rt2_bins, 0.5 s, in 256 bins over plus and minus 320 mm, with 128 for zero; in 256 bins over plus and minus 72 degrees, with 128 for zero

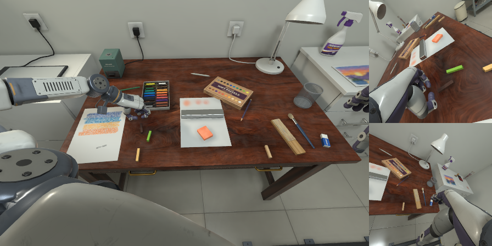R 449 -168 1080, 0 0 -100, 100 0 0, 96, tips 15 -12 123, 21 106 124, 4 106 125, -13 107 122, -28 104 102. L 431 433 777, 3 -3 -100, -66 75 -4, 5, tips 17 -32 106, 18 -62 108, 6 -43 74, -10 -40 66, -22 -39 59. Base. Camera 117 36 1325, 55 30 -78, 47 -88 0

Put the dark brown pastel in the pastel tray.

0 128 128 128 128 128 128 0 128 128 128 128 128 128 128 128 128 128 128 128 128 128 128 122 122 123 128 128 128 242 128 128 128 128 128 128 128 128 128 128 128 128 128 128 128 128 128 128
